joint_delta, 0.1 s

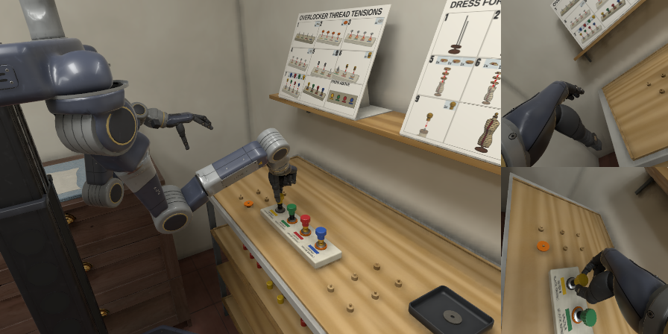R joints -42 32 44 85 6 -85 -53, 521 -38 89, 1 -2 -100, 63 77 -1, 12, tips 16 28 124, 15 66 125, 7 45 63, -10 42 56, -22 42 51. L joints 22 -7 30 127 52 -72 -43, 399 352 201, 50 -1 -87, -87 0 -50, 96, tips 15 12 123, 21 -106 124, 4 -106 125, -13 -107 122, -28 -104 102. Torso joints 588. Base. Camera 93 -819 589, 36 84 -41, 90 -43 -8

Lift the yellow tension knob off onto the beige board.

R610577455368562372244488t500516495i503484495m500500500r500500500l500500500 L500501500500499500501500
